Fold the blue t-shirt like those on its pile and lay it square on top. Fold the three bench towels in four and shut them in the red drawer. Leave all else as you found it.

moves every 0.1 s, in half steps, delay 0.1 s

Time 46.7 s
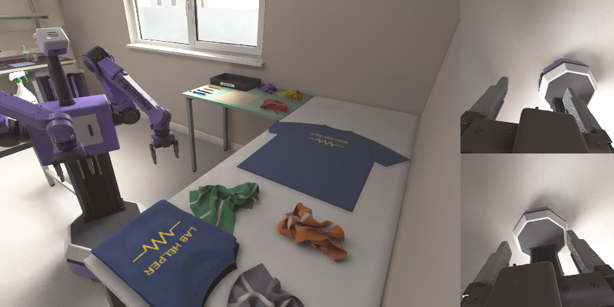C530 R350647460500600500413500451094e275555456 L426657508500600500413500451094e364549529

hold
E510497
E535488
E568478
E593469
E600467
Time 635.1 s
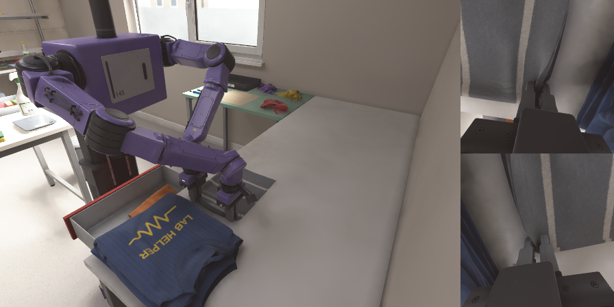C530 R503656413502600504560496580008e433562385 L470656438503600503440504420008e492541489

R507506508 L507506508
hold
hold
R503506501500500500496
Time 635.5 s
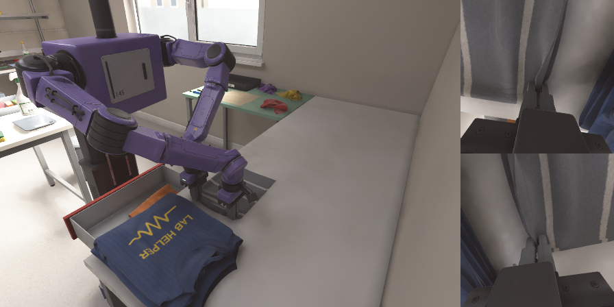C530 R504656415502600503560496580008e433562386 L470656439503600503440504420008e492540490

hold
hold
hold
hold
L502504504
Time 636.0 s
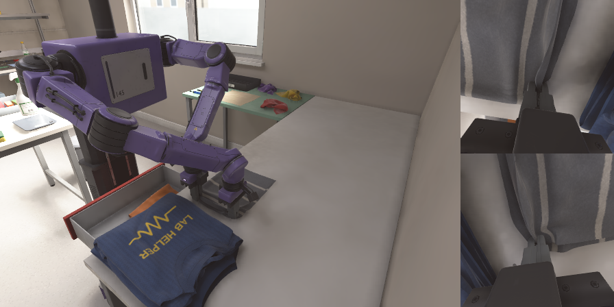C530 R504656415502600504560496580003e434562387 L470656439503600503440504420008e492540490

hold
hold
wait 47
R497510495498500501504 L500506500500500500497
R496508493498500501510 L499504498500500500503
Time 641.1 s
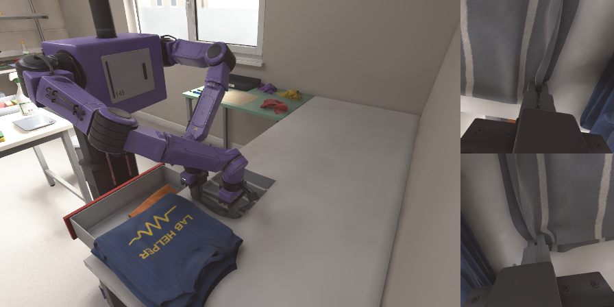C530 R504656415502600504560496580004e434562387 L470656439503600503440504420004e492540490

R495508491 L497504495
R495504491500500500511 L496504493500500500513
R491504489 L493502492
R491504487500500500512 L492502490500498500509
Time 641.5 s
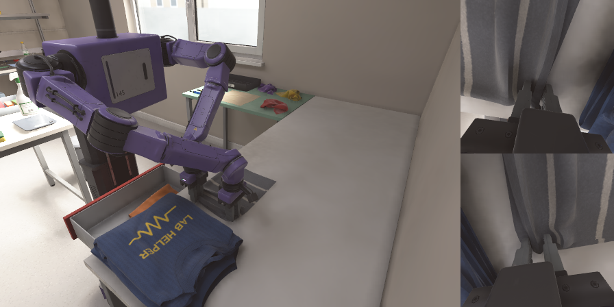C530 R503656414502600503560496580023e433561385 L470656438503600503440504420022e492540489

R491502487 L492502490
R491502487500500500508 L492500490499500503508
R493496488 L492494490
R495488491 L495484491e501494502
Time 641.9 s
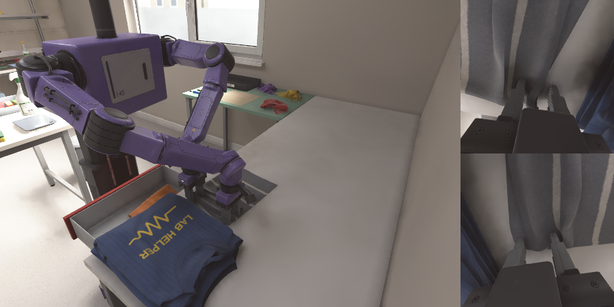C530 R502656412502600503560496580043e432560383 L468656437502600503440504420039e491541488

R497476495 L497474495e502484504
R499468498 L499466498499500498503e504478507
R501468502 L498468501e503478505
R500476504 L500476500e502484504
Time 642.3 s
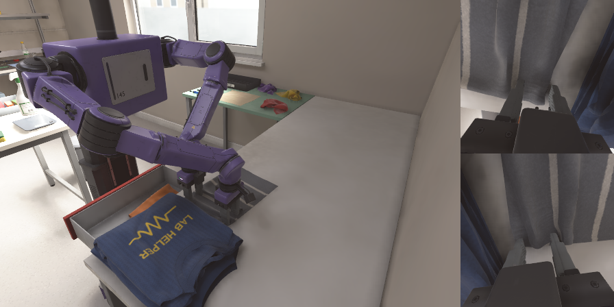C530 R501652411502600503560496580043e431558381 L468652436503600502440503420042e492537489

R501486502 Le501492502
L502496499
hold
L500498500
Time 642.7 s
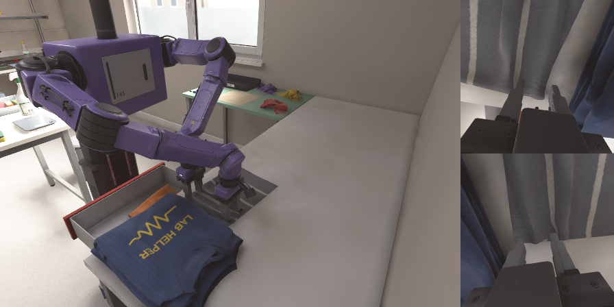C530 R501649411502600503560496580043e431557381 L468649436503600502440503420042e492536490

hold
R498498501 L499498503
R499486503500506500500 L504490507501504502500
R501472506498510501500 L509476516501510502500
R502452512497518504500 L515458528499518503500
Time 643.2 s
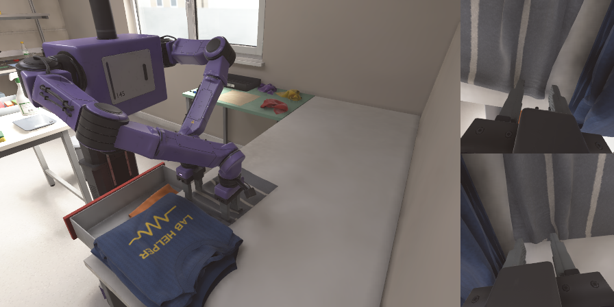C530 R501647411502600503562497578043e431555380 L469647437502600502438503421042e493535491

R501442518496524505500e505466502 L521448539497526504500e531462556
R496448518496532505500e504468498 L526454547497532504500e537470567
R489464517497538504500e501474497 L532470553497538504500
R480484518499540503500e500482496 L535488559499540503500
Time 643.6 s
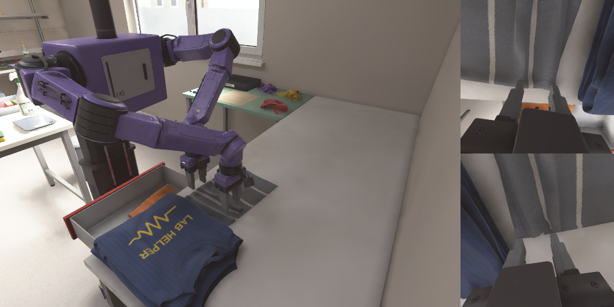C530 R501639414500600501573499568043e432549380 L472640443501600501427501432042e498529502

R476492518500540500500 L537496559501542502500
R469498522500538500500 L537500559500542500500
R465498524500538500500 L538500561500542500500
R461498528500540500500 L538500561500542500500e518498566
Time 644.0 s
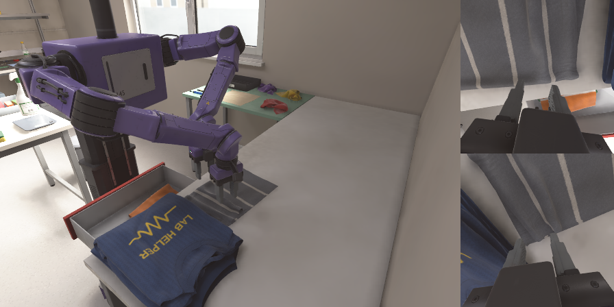C530 R496637418500600500589500546043e431546379 L480639455500600500410500456042e503528514

R459498529501540502497 L538500561502542499500e516502566
R458498532501540502500 L537500559502542499500
R457500530501540502500 L537500559502542499497
R459500529500540500500e496488497 L537500555500542500500
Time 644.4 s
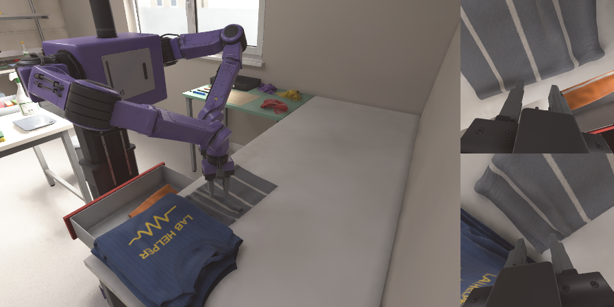C530 R490637423500600500597500526040e430542378 L486639465500600500403500477040e505528526

R459500529500540500500 L534500554500542500500
R461500528500540500500 L533502552500542500500
R461504528500540500500 L532504551502542499500e501506559
R460510527500542500500 L531508549501540497500
